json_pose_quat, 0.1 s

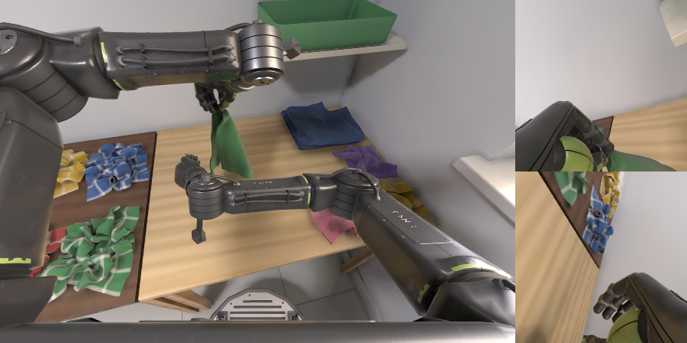R 454 158 929, 74 -21 -64, 27 96 0, 28, tips 15 25 125, 21 68 125, 4 69 125, -13 69 122, -28 71 109. L 529 88 1106, 19 18 -97, -72 -64 -26, 0, tips 11 -44 123, 23 -51 126, 3 -50 125, -13 -47 122, -27 -49 109. Base. Head 0 52. Camera 99 1 1393, 62 0 -79, 0 -100 0
{"right": {"position": [0.454, 0.158, 0.929], "rotation": [0.419, 0.123, 0.898, -0.058], "gripper": 0.028, "thumb": [0.015, 0.025, 0.125], "index": [0.021, 0.068, 0.125], "middle": [0.004, 0.069, 0.125], "ring": [-0.013, 0.069, 0.122], "little": [-0.028, 0.071, 0.109]}, "left": {"position": [0.529, 0.088, 1.106], "rotation": [0.122, -0.906, 0.403, -0.050], "gripper": 0.000, "thumb": [0.011, -0.044, 0.123], "index": [0.023, -0.051, 0.126], "middle": [0.003, -0.050, 0.125], "ring": [-0.013, -0.047, 0.122], "little": [-0.027, -0.049, 0.109]}, "base": [0.000, 0.000, 0.000], "head": [-0.001, 0.905]}

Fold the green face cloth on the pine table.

{"right": {"position": [0.453, 0.157, 0.928], "rotation": [0.421, 0.123, 0.897, -0.059], "gripper": 0.029, "index": [0.021, 0.069, 0.126]}, "left": {"thumb": [0.019, -0.069, 0.109], "index": [0.019, -0.034, 0.118], "middle": [0.005, -0.041, 0.120], "ring": [-0.013, -0.048, 0.122]}}
